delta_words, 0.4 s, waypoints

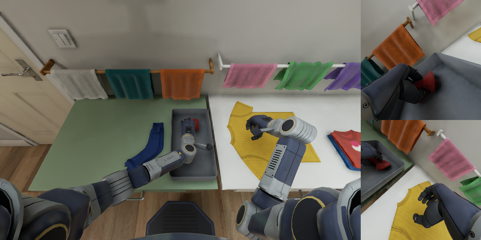R 323 587 338, 0 100 0, -9 0 100, 37, tips 15 21 124, 21 73 125, 4 73 125, -13 73 122, -28 76 109. L 58 724 455, 3 84 54, -6 54 -84, 13, tips 17 -35 124, 21 -63 126, 4 -63 125, -12 -60 122, -28 -62 109. Base. Head 0 55. Camera 1559, 0 82 57, 100 0 0

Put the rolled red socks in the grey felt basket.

R left 1 up 1 open 1t500500500i500498500m500500500r500500500l500499500 L right 1 up 2 away 4 open 18t497513501i500493500m500493500r500491500l501491500 B500500500
